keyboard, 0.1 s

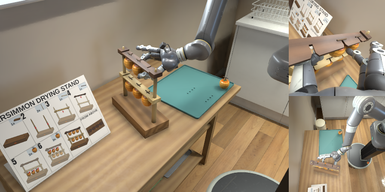R -7 543 972, -90 42 11, -3 -32 95, 60, tips 0 -43 176, 30 107 171, 0 40 178, -30 109 170. Camera 1622, 0 58 81, 100 -1 0

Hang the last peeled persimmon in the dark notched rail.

> z4 index 0 2 -2 ring 0 3 -2
